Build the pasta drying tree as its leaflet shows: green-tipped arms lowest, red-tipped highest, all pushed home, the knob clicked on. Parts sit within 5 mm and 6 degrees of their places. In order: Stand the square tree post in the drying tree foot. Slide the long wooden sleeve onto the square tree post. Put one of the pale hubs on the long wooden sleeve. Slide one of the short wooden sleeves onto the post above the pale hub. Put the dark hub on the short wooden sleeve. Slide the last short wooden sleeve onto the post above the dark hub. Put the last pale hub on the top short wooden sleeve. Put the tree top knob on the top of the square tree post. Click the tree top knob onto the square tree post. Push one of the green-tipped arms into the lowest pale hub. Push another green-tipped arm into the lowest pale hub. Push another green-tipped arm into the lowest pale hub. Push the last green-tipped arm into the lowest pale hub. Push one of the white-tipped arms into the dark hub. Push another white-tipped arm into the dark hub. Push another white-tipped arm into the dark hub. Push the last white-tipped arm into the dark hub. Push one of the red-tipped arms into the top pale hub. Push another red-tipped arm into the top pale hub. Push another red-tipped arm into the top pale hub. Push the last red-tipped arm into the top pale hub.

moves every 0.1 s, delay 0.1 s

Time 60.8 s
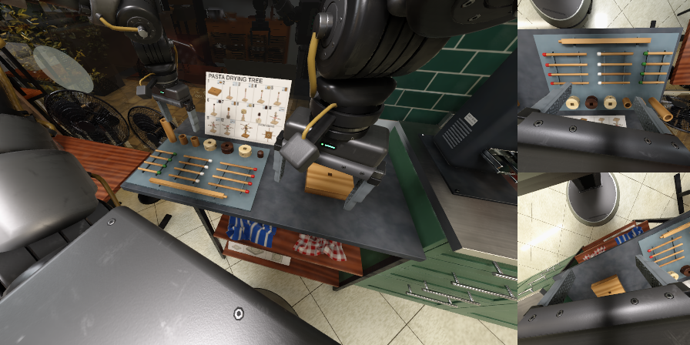C548 R517561294500600500412500548110e574482265 L432582375500600500412500548110e396492325

hold
R500499500 L500498500
R500495500e500495500 L500495500e500495500
R500490500e500489500 L500490500e500490500
R500484499e500484500 L500485499e500484501
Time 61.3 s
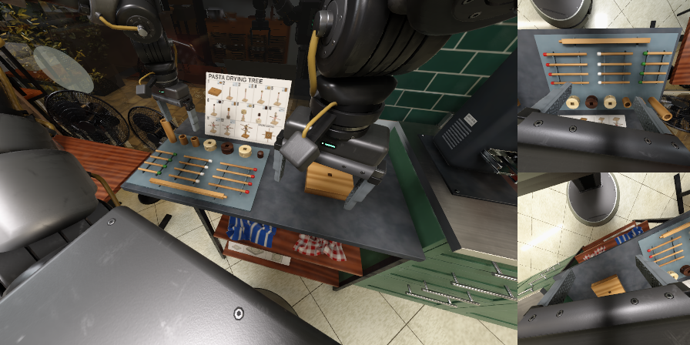C548 R517561294500600500412500548110e574483265 L432582375500600500412500548110e396492325

R500481499e500481500 L500481499e500481500
R500476500e500478499 L500476500e500478499
R500473500e499476498 L500473500e501476498
R500475500e500477498 L501474500e501477499
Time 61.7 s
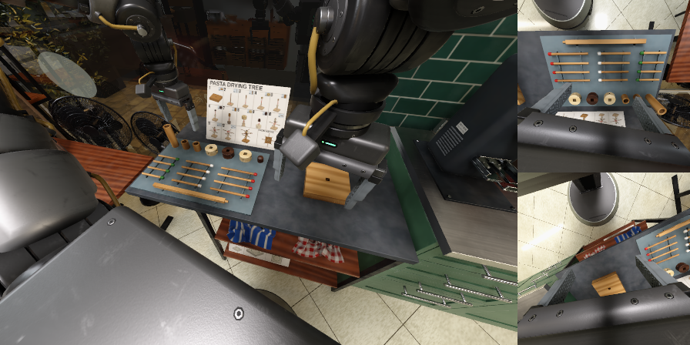C548 R517560294500600500412500548110e574483265 L432581375500600500412500548110e396492325

R501477499e500478499 L500477500e500478500
R501479499e500479500 L500479500e500479500
R500479500e500479500 L500479500e500479500
R500480500e500479501 L500479500e500479500
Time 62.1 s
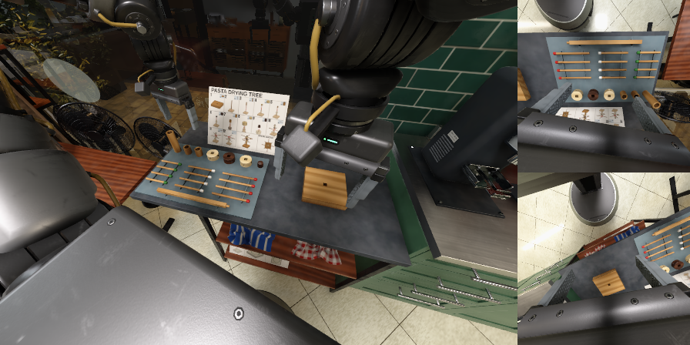C548 R517559294500600500412500548110e574482264 L432580375500600500412500548110e397492325

R500479500e500479500 L500479499e500479500
R500479500e500479500 L500480499e500479500
R500480500e500480501 L500480499e500479500
R500479499e500479500 L500479500e500479500
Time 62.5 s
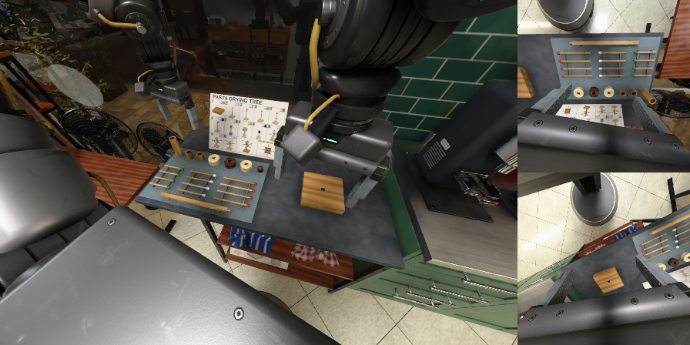C548 R517559294500600500412500548110e574481264 L432580375500600500412500548110e397491325

R500479500e500479500 L501479500e500479500
R500479500e500479500 L501478500e500479500
R500480500e500480501 L500479500e500480501
R500480499e500479500 L500479500e500480500
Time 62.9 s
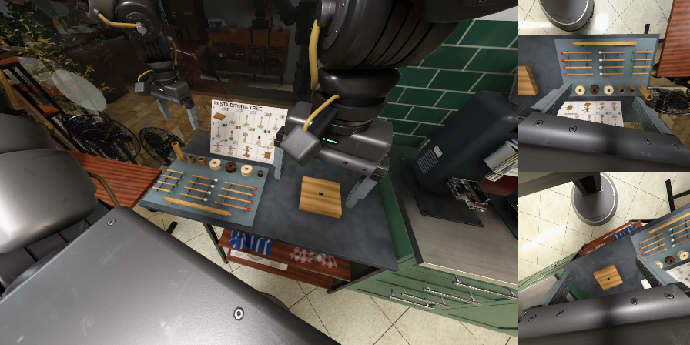C548 R517559294500600500412500548110e573481264 L432580375500600500412500548110e397491325

R500479500e500479500 L500480500e500479500
R501478500e500478500 L500478500e500478500
R500478500e501478500 L500478500e500478500
R500479499e500479500 L500479499e500479500
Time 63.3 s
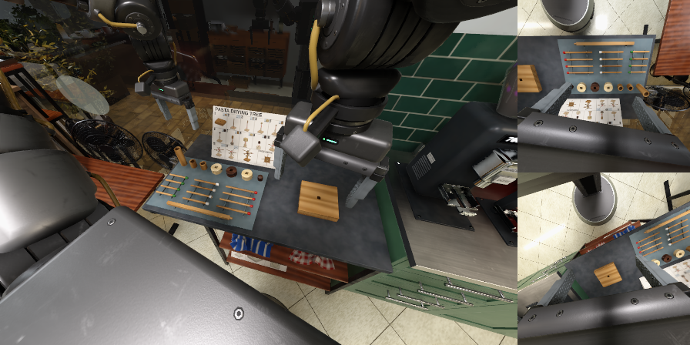C548 R517560294500600500412500548110e573483264 L432580375500600500412500548110e397492325

R500480499e500480500 L500480499e500480500
R500480500e500480500 L500480500e500480500
R500481500e500480501 L500481500e500480501
R500484500e501482503 L500484500e499482502
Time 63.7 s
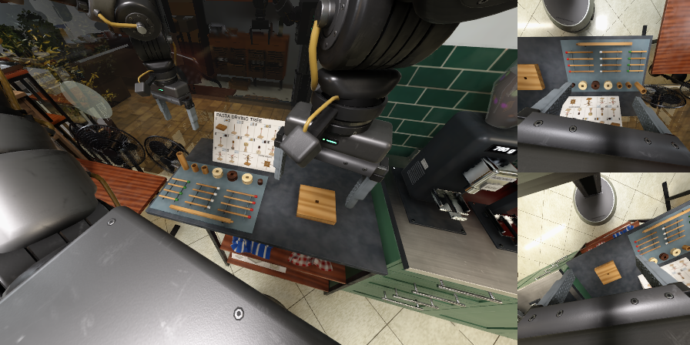C548 R517560294500600500412500548110e573482264 L432580375500600500412500548110e397492325

R501489500e501486503 L501488500e499486502
R501494500e501493502 L501494500e499493501
Re500498500
hold
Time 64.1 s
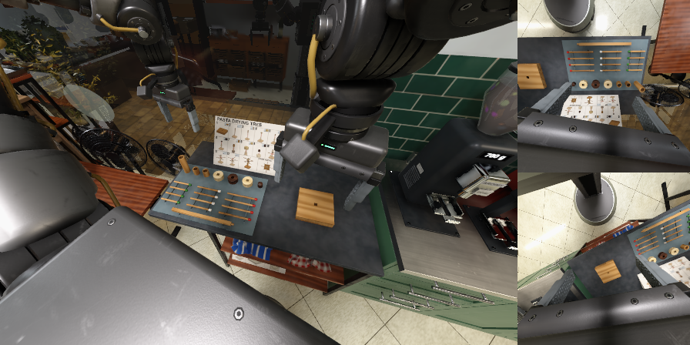C548 R517562294500600500412500548110e574482265 L432582375500600500412500548110e396492326

hold
hold
R500500499500501500500
R502505498497504502500
R506511497493508504500
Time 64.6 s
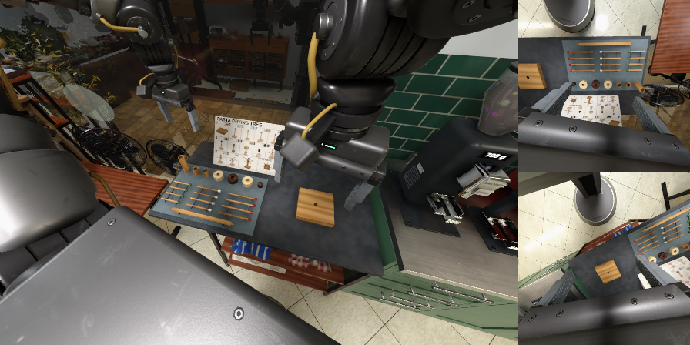C548 R517561294500600500412500548110e574482265 L432582375500600500412500548110e396492326

R512520495488516508500
R516528493485523513500
R519536491482529518500
R521541491481533523500
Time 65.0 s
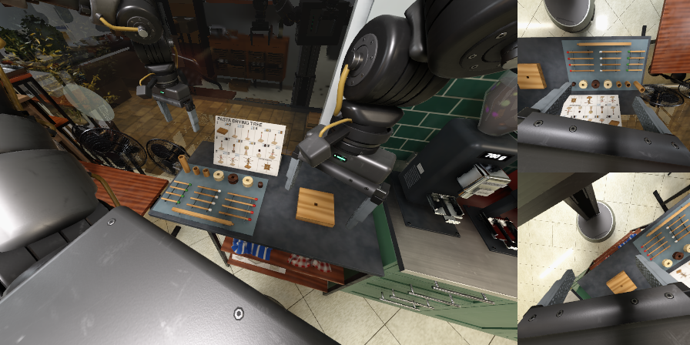C548 R522571291483597484428499570110e587493271 L432582375500600500412500548110e397492325

R522542492483535526500
R521542493486536529500
R520540495490535530500
R520540496493536531500e567593428
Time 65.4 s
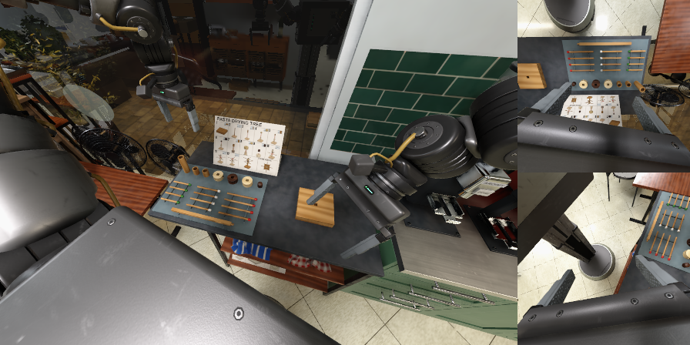C548 R530589288439577483472499596110e621529267 L432582375500600500412500548110e396492325

R521539499498536532500
R523538501502535532500
R524536502506534530500e518569404
R526535503510533528500e505556410
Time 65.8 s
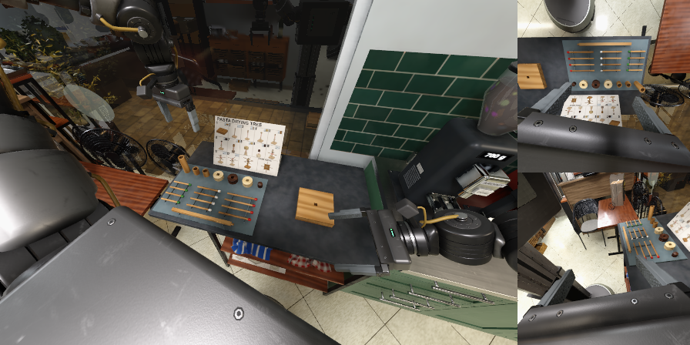C548 R538603288413547515517500599110e643567233 L432582375500600500412500548110e396492326

R527533503513533526500e492551423
R529534503515533524500
R529533502517532521500
R529531501518530518500
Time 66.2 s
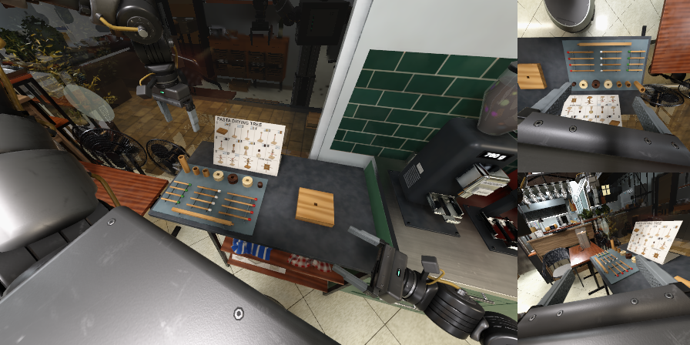C548 R551619289423503564564501577110e641589201 L432582375500600500412500548110e396492326

R523525500516524513500
R515518500512517508500
R508509501508510504500
hold
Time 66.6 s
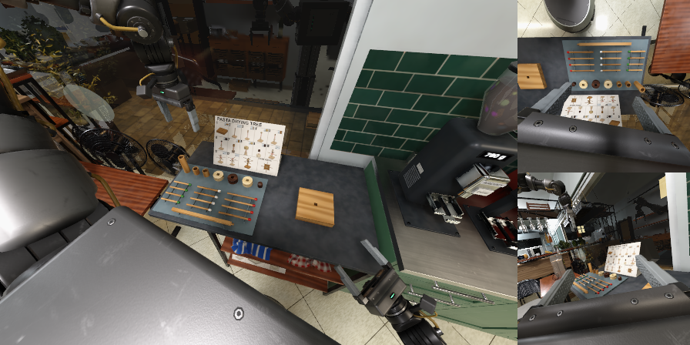C548 R559629289447478582584501554110e630606190 L432582375500600500412500548110e396492326

hold
hold
hold
L499500499
L496500499
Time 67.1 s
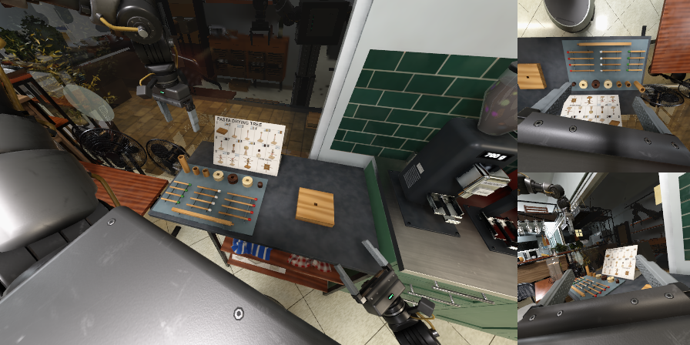C548 R560629289449476583585500553110e629609190 L432582375500600500412500548110e396492325

L491501499500501500500
L486502498500503499500
L481504497501504499500
L476506495501504498500
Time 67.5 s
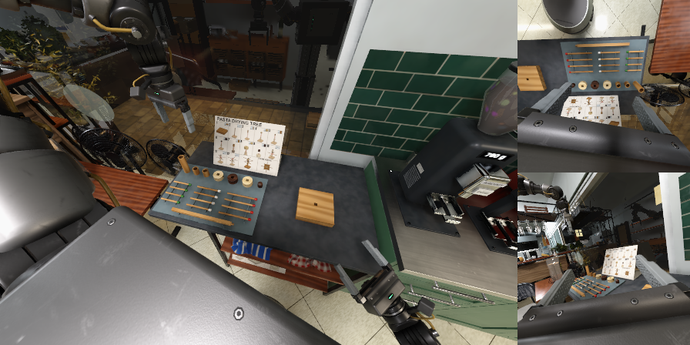C548 R560629289449476583585500553110e628609190 L427582374501600500413501550110e394493324

L472508493500506498500
L469511491500507498500
L468515488500509497500e474513485
L469520485499511497500e471517484
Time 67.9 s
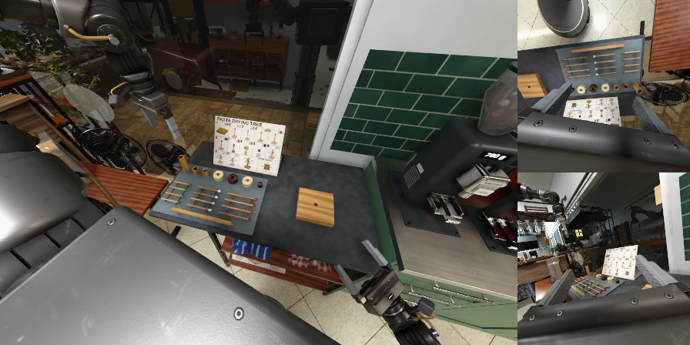C548 R560629289449476582585500553110e629609190 L417586372503600500417503556110e384497320

L471525482499512496500e470522485
L474531479499514495500e468528485
L479536477498517494500e469533487
L486540475498520493500e472538490
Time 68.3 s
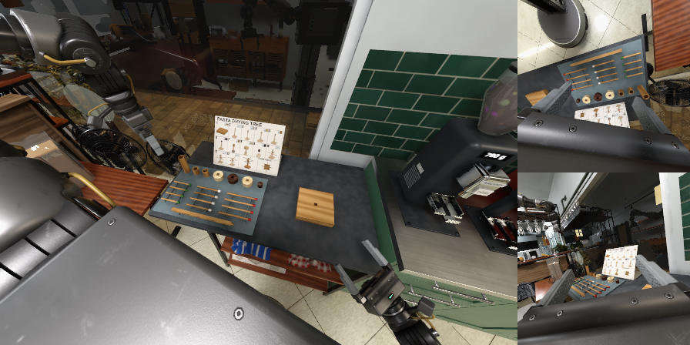C548 R560629289449476582585500553110e629609190 L404598363511599498431509572110e371506313

L494545473498523492500e474543492
L504547472498526491500e478547496
L514548471499529489500e484549500
L524549470500532488500e489551504
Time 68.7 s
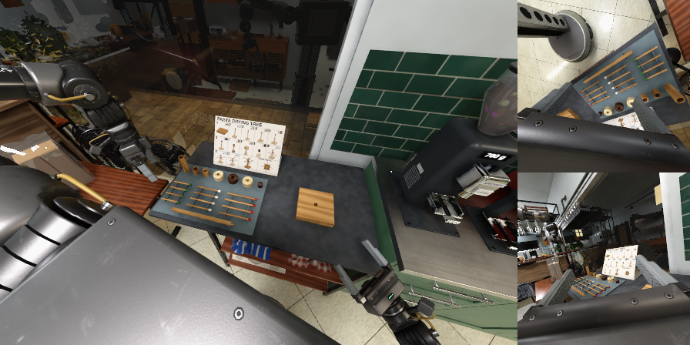C548 R560629289449476582585500553110e629609190 L403617352522597489462519591110e360524310

L531546471501535488500e493553508
L538542472502538487500e502552515
L545539472503542486500e509549521
L549535473504544486500e514548526
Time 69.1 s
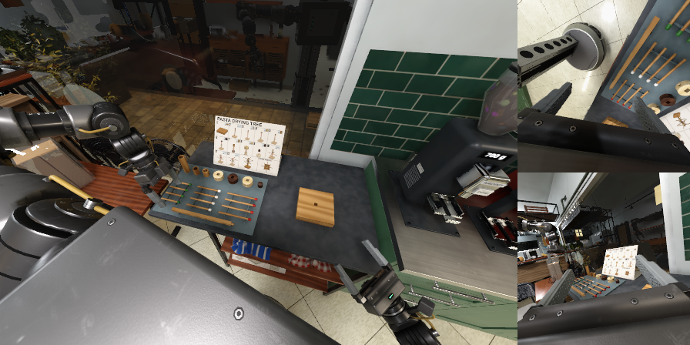C548 R560629289449476583585500553110e629609190 L414634341530593479508520598110e357545313

L548529474505545486500e521542530
L548522476507547486500e527532533
L544517479509549486500e532525535
L539514480509550487500e536519536
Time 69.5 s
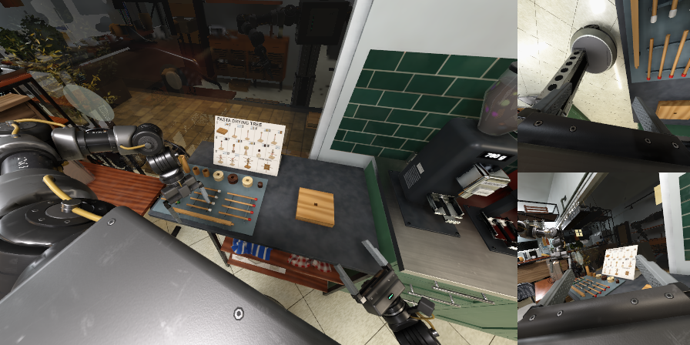C548 R560629289449476583585500553110e629609190 L437647329529589464576502565110e365563325

L532510484509549489500e539511536
L527506488510549490500e541503535
L520503492510549492500e541496533
L513501496509548494500e542490531
